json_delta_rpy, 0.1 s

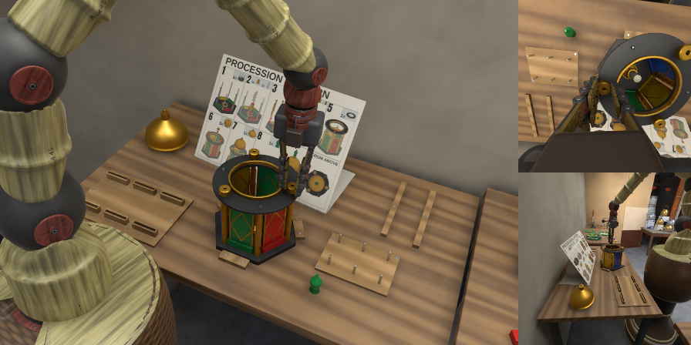R 506 -158 197, 0 0 -100, -31 95 0, 23. Base. Camera -234 -559 929, 64 42 -65, 58 -81 4

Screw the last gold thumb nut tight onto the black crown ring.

{"arm": {"position": {"x": 0.3, "y": 0.0, "z": -0.2}, "rotation": {"roll": 0.0, "pitch": 0.0, "yaw": -6.1}, "grip": 0.27}}
